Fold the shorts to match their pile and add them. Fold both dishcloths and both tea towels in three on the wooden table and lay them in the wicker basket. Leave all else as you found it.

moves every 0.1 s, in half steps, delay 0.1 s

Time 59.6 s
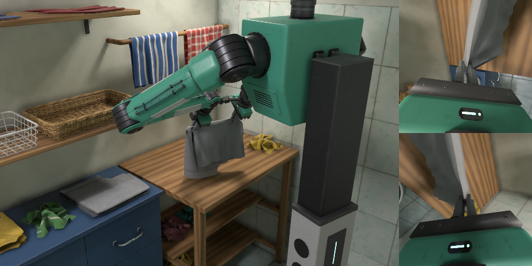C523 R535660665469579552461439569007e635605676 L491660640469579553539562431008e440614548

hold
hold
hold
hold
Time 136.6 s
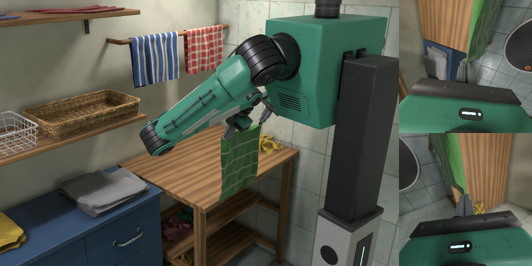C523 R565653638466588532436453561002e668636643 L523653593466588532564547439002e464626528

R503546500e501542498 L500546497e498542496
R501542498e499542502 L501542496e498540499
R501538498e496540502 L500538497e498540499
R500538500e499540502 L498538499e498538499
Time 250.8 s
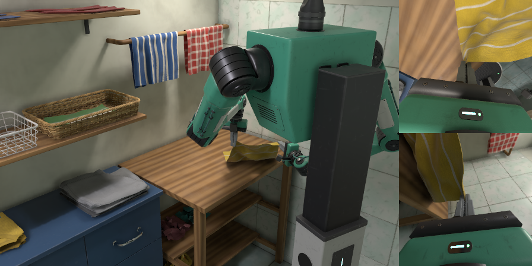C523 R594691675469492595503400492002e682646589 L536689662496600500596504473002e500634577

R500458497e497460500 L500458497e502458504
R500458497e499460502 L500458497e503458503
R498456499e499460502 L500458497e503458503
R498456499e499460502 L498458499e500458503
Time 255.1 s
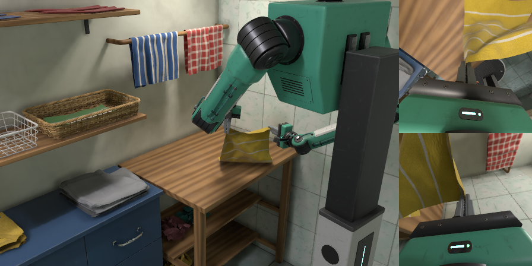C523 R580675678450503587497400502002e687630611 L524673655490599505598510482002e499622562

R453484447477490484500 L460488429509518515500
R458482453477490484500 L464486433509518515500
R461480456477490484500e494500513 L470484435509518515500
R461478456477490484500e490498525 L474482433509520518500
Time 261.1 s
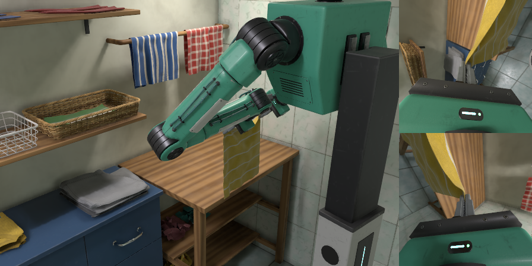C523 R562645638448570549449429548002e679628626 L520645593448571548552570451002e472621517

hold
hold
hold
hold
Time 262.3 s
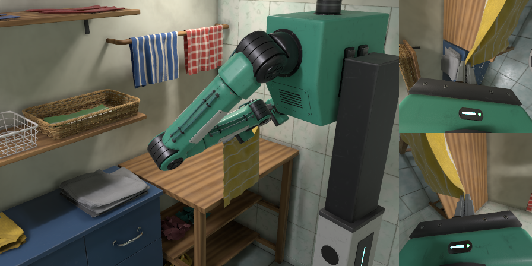C523 R562657638448570549449429548002e680639626 L520657593449571548552570451002e472632517

R501538498e496542502 L503540497e497540500
R501538498e496542502 L501538498e498540499
R501540498e496542502 L501538498e498540499
R500540497e497542500 L501540498e498540499
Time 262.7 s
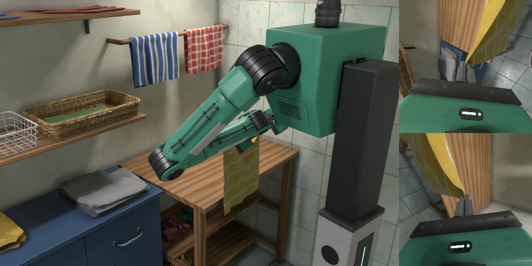C523 R562667638448570549449429548002e680648626 L520667593449571548552570451002e472641517

R500536497e496542502 L501538498e497538500
R501536498e496542502 L501536498e497538500
R501540498e499542502 L501540498e498540499
R501540498e499542502 L501540498e498540499
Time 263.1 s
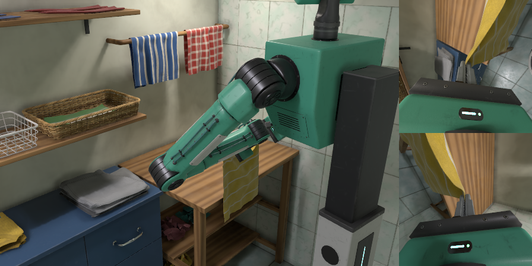C523 R562676638448570549449429548002e679657626 L520676593449571548552570451002e472650517

R501538498e497542500 L500538497e498540499
R501538498e497542500 L501538498e498540499
R503538497e496540502 L501538498e498540499
R503538497e497540503 L501536498e497540500
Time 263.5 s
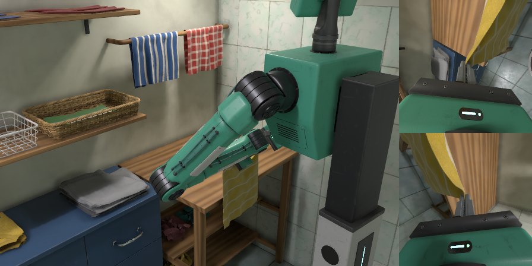C523 R562685638448570549449429548002e680666626 L520685593449571548552570451002e472659517

R501530498e493542505 L501530498e497538503
R500520500e492534504 L501522498e497530503
R501508498e495518503 Le499514502
hold
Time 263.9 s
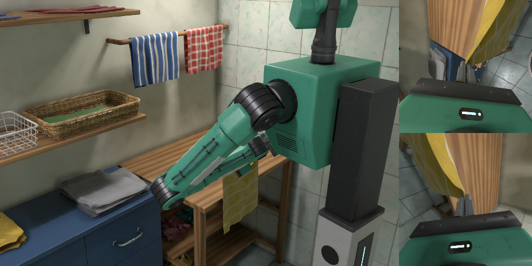C523 R562689638448570549449429548002e679673626 L520690593448571548552570451002e472665518

hold
hold
hold
hold
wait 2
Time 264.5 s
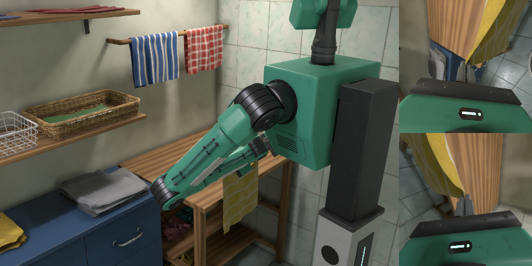C523 R562689638448570549449429548002e679673626 L520690593449571548552570451002e472665518

R490518510497500495500 L489518507497502497500
R480538522492500491500 L476536517493502492500
R473544527489500488500 L470542525490500490500
R473540527490500490500 L470540525490500490500
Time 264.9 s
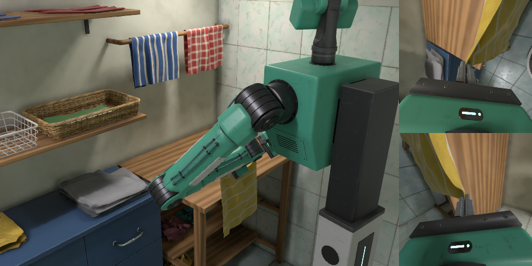C523 R559696642453576545445435552002e674674629 L516696597452575545555566448002e470664516

R472538529490500490500 L469536526492500491500
R472534529490500490500 L470534527493502489500
R468532530490500490500 L468532530492502488500
R464532532489500488500 L464530532489500488500
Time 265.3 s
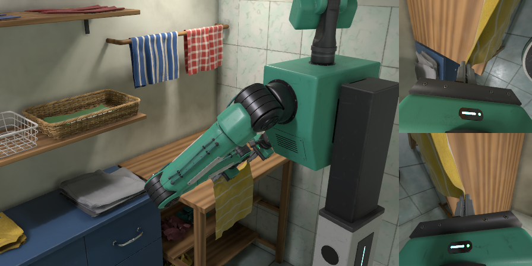C523 R552704649459582539440443556002e665675632 L509704603459582540559557444002e467661515

R461530535489500488500 L461530535489500488500e486484517
R460530537489500488500 L460530537489500488500
R460528537489500488500 L459526539490500490500
R460524537492500488500 L460524537492500488500
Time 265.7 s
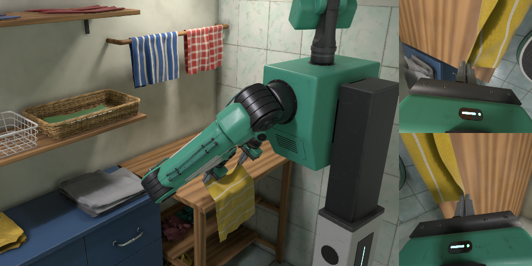C523 R543712657467589532436454561002e653676637 L500711612466588532564547439002e465658519

R460522537492500488500 L459520539490500487500
R458518536489500488500 L459520539489502488500
R459516539491500492500 L461516538492502491500
R460514537492500494500 L461514538493500492500
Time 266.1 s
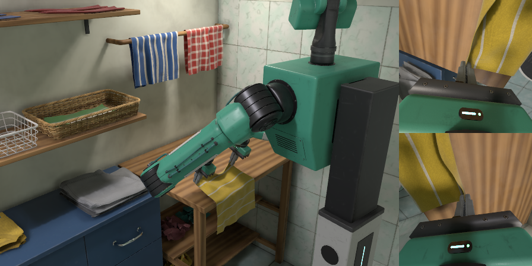C523 R533717666474593525432464564002e639674641 L490716621474593525567537436002e464656524

R461512535495500493500 L460512537495500493500
R460510537495500493500 L460510537495500493500
R460512537495500493500 L461512535494500495500
R460510537495500493500 L460510537494500495500
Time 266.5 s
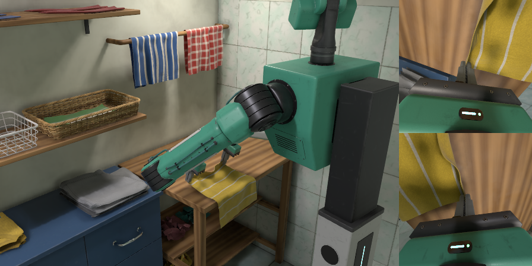C523 R524720675479596520431471566002e626671644 L481719629478595521569530434002e464655531

R460508537494500495500 L461508538495500493500
R463506537494500495500 L461506535495500493500
R463504537495500493500 L461504535495500493500
R462502534495500493500 L464500535494500495500
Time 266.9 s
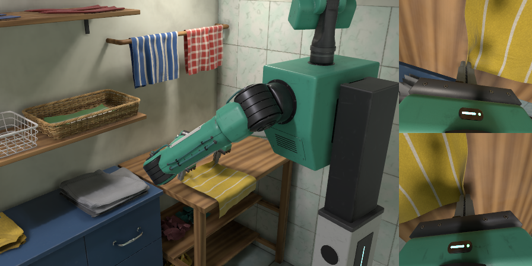C523 R516722683484597516429478567002e613665646 L472722638483597516570523433002e465653539

R476498520 L480498522
hold
L503496497
L503496497500500500500
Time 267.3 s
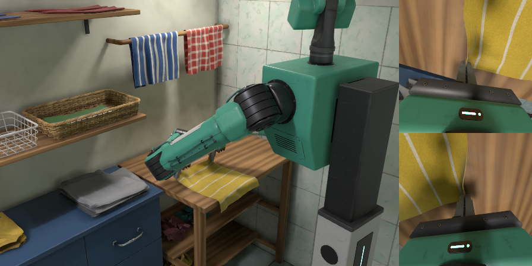C523 R512722686485598514429479567002e608663647 L469722641484598515571522433002e466652542

hold
hold
hold
R502498501 L502498501
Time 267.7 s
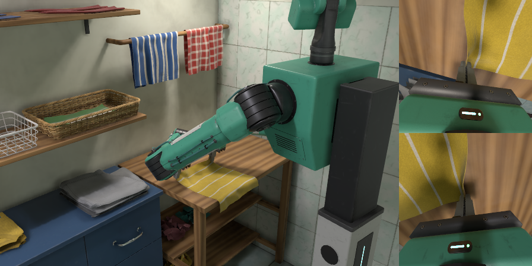C523 R512722686485598514429479567002e608663647 L469722641484598515571521432002e466652542

hold
hold
hold
R500498503498500499500 L493498505498500499500
R497498507 L487496513498500496500e501488521
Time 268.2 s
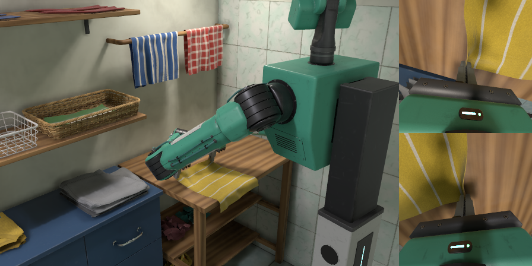C523 R512722686485598514429480567002e607662647 L469722641485598514571521432002e466652543

R494496508498500499500 L486496514
R495496506497500497500 L484498513498500499500
R497496507 L484498513497498497500
R497496507498500499500 L487496513
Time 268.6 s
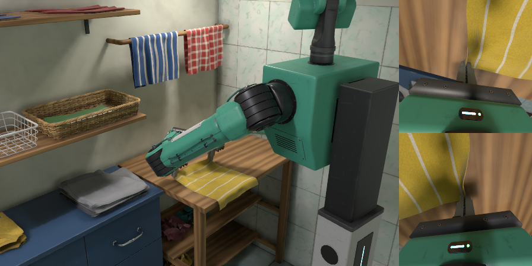C523 R511722688487598512429482568002e604660648 L465722645487598513571518432002e466649547

R499496504 L495498506498500499500
hold
hold
hold
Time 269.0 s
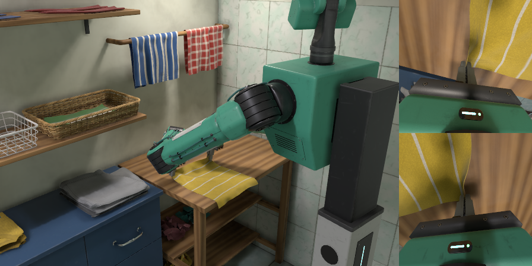C523 R510722689487598512429482568002e603660648 L464722646488599512572517432002e467649548

L501498498
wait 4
R504482495503500503500 L504482495503500503500
R509468492505500504500 L508468491506500505500
R513464490505500507500 L513466487507500508500
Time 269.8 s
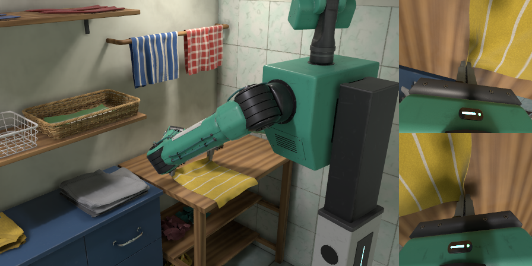C523 R511720689486598513429481568002e606661648 L464719646486598513571519433002e465649546

R512468489507498508500 L514470489507500508500
R513474490507498508500 L516472487507500508500
R513476487507500508500 L515474484507500508500
R516476487508502509500 L517478483508500509500
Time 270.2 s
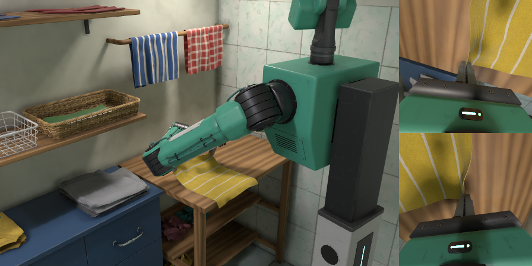C523 R513713687480596518430473566002e613663649 L467713643480596519570527434002e463648541

R517478485508500509500 L521480484508500509500
R520482485508500509500 L522480482508500509500
R518484484508500509500 L522482482508500509500
R519486482508500509500 L522488479508500509500
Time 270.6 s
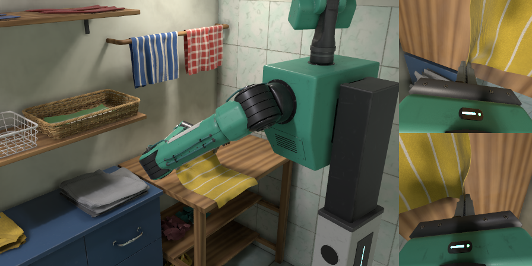C523 R517709684474593524432465564002e622666648 L471709639474593525568536436002e461649536

R522488482508500509500 L523490478508500509500
R522490482508500509500 L526490477508500509500
R522492482508500509500 L529490477508500509500
R524494480508500509500 L529494477508500509500
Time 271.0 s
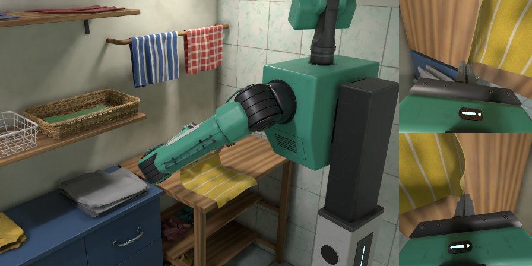C523 R521707680468590530435456562002e630669646 L476707634468590530565544438002e461651531

R524496480508500509500 L527496476508500509500
R524498480509500508500 L527498476508500509500
R522502482508500506500 L527502476508500509500
R522506482507500508500 L526506477507500508500
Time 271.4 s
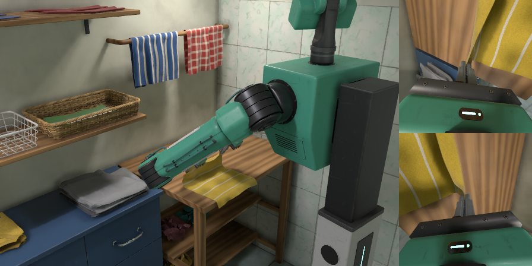C523 R526706676463586536437448558002e638672644 L482706629462585536562552441002e462653527

R522508482508500509500 L526508477507500508500
R522510482508500509500 L526510477507500508500e506510489
R522510482507500508500 L525512479508500506500e506510489
R519512482507500508500 L524514480508500506500
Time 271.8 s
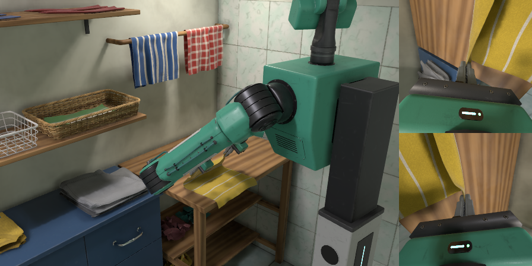C523 R531708672457581540441441556002e647674640 L488709625457581540559559444002e463656523

R518516484505500507500 L522514482507500508500
R518518487506500505500 L521518481505500507500
R517520485506500505500 L519520482505500507500
R515524484505500507500 L518524484506500505500
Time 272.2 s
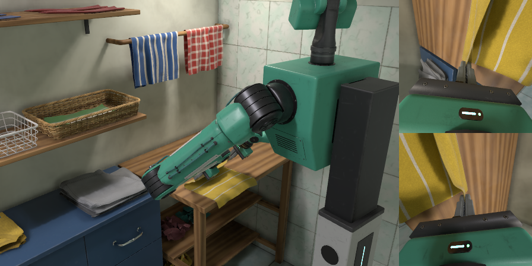C523 R534712669454577544444436553002e652676636 L492712621454577544556564447002e466660521

R514524486505500507500 L516524487506500505500
R509514492 L509514492
L504504495
hold
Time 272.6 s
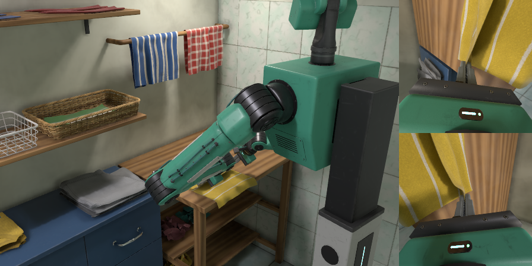C523 R537716666451574546446433551002e656677634 L495717618452574547554567449002e468662519

hold
hold
hold
R500496500 L500496500
R496486505500500497500 L492484507497500497500
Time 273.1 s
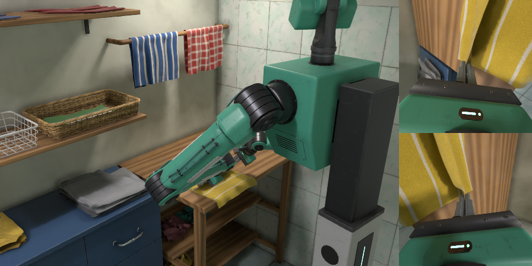C523 R537716667451575546446433551002e655677634 L495717618452574546554567449002e468662519

R490476510497500495500 L484470513494500495500
R484474513494500495500 L480466515492500494500
R482476513492500494500 L482470516495500493500
R483478512493500492500 L481472518495500493500
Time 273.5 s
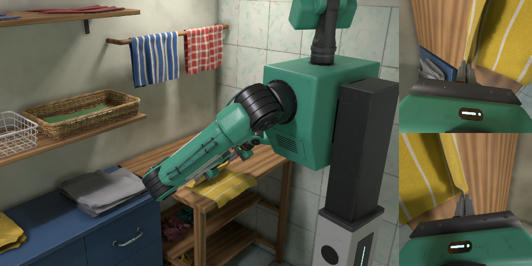C523 R533712670455578542443438554002e650675638 L491710622455578543557562446002e465658522

R484482513495500493500 L481478518494500495500
R483488515495500493500 L479484519494500495500
R482492516495500493500 L479490519493500492500
R479494519493500492500 L478492521493500492500e491482521
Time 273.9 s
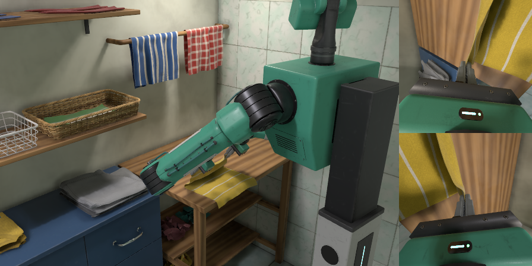C523 R529709673459583539440444556002e643673642 L486707626459583539560556443002e463655525

R478496521492500491500 L474496523493500492500
R474500523492500491500 L471498526492500491500
R474500523492500491500 L473498524492500491500
R481502518492500491500 L479496519492500491500
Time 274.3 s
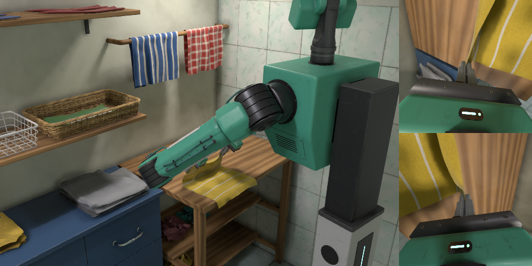C523 R524709679465587534436452560002e634670645 L480707632464587533563549440002e461652530

R488502511492500494500 L487498513493500492500
R499504502500500500500 L499502502498500499500
R509504492506500505500 L509504492505500507500
R518508484508500509500 L519510482508500509500
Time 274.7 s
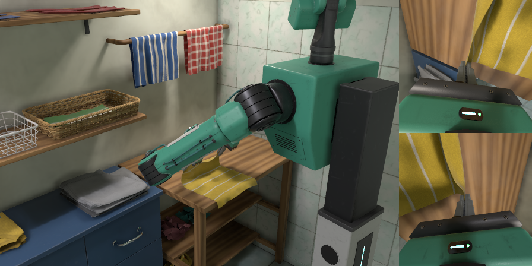C523 R523711680466588533436453560002e632670645 L479708633465588532564547439002e462652531

R522510479508500509500e533520478 L524514476508500509500
R522512479508500509500 L524518476508500509500
R522514479508500509500 L526518477508500509500
R519514482508500509500 L525518479508500509500
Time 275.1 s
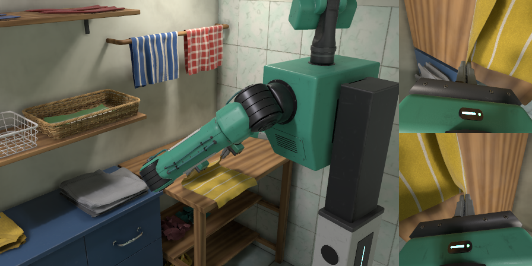C523 R527713675460583538439445557002e641674641 L484712628460583538560555442002e463655526

R518514484508500509500 L521518481508500509500
R517516485508500509500 L518520481508500509500
R517516485510500510500 L519522482508500509500
R517516485510500510500 L519520482510500510500
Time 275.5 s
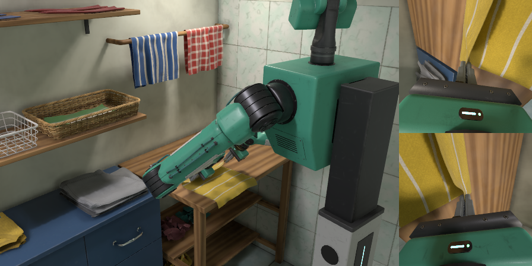C523 R531717672454578543443437553002e648676636 L488716624454578543556563446002e466659523

R517514483508500509500 L521518481509500508500
R517512483505500507500 L521516481508500506500
R518512484505500504500 L521516481503500505500
R518512484505500504500 L521514481502500504500e508506496
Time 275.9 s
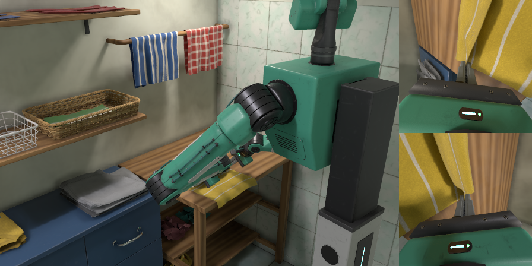C523 R534720669451573547446432550002e653678632 L492720620450573547553568450002e469663519

R518510484 L521512481503500503500
R512506489502500501500 L513506487
R504500495
hold
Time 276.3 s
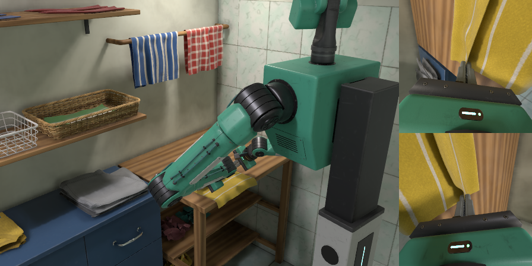C523 R537722666450572548447431549002e656679630 L495722618450572548552569450002e470664518

hold
hold
R502502494 L503502493
R505504491500502503500 L507506488
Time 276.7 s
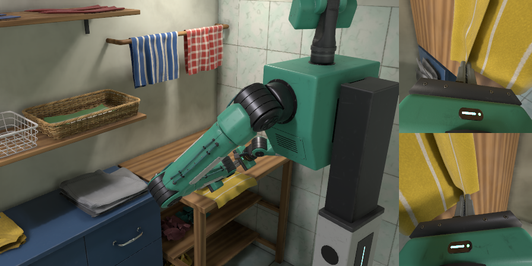C523 R537722666450572548447431549002e656679630 L495722618450572548552569450002e470664518

R505504491 L508506486
R505502491500500500510 L506502489500500500510
R502500494500500500507 L505500494499500502507
R503498497500500500503 L503498497500500503512
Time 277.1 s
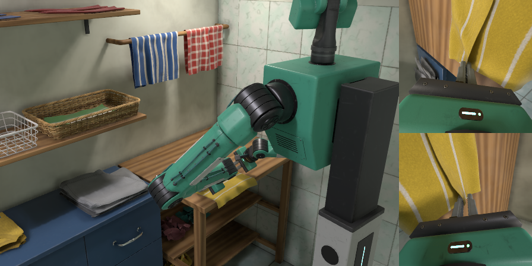C523 R537723665449572548448430550008e657679628 L496723616449572547552569450002e470664517

R503494497 L503494497
R504492498 L503492497
hold
hold
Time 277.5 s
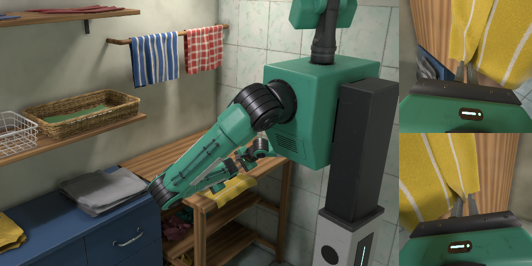C523 R538722664449572548448430550014e658679628 L497723615449572548552570450008e470664517

hold
R498498499
hold
hold
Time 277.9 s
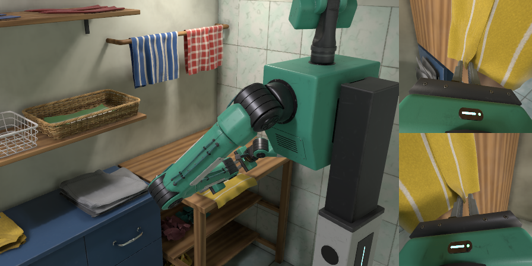C523 R537722664449572548448430550014e657679628 L497723615449572548552570450014e470664517

hold
R510496490 L508496493
R518494484502500501504 L516494487503500500504
R519494482503500503500 L518492484
R519494482 L517490485503498503500
